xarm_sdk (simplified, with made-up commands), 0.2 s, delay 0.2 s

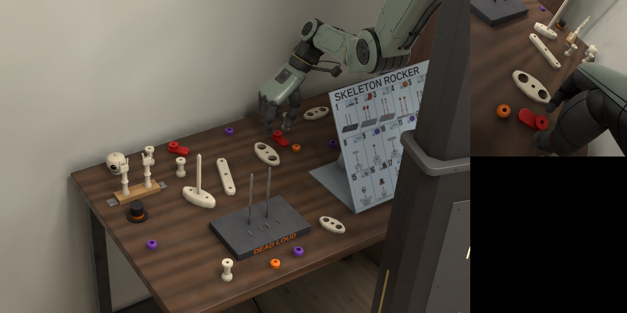R 520 135 45, 0 -1 -100, -30 95 -1, 22, tips 19 28 149, 20 85 150, 8 53 89, -14 48 80. Base. Camera -1091 776 1216, 76 -25 -60, -28 -96 3
arm.set_servo_cartesian([519.5, 134.7, 45.1, -179.6, -0.1, -162.3])
arm.set_gripper_position(161)
arm.move_thumb(19.3, 27.7, 148.8)
arm.move_index(19.6, 84.6, 150.1)
arm.move_middle(8.0, 52.5, 89.4)
arm.move_ring(-13.6, 48.4, 80.0)
base.move(0.0, 0.0, 0.0)

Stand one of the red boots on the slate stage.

arm.set_servo_cartesian([518.9, 137.8, 25.5, -179.7, 0.1, -162.3])
arm.set_gripper_position(162)
arm.move_thumb(19.1, 27.7, 149.3)
arm.move_index(19.2, 84.9, 150.1)
arm.move_middle(7.9, 52.5, 89.3)
arm.move_ring(-13.6, 49.1, 79.8)
base.move(0.3, 0.0, 0.0)
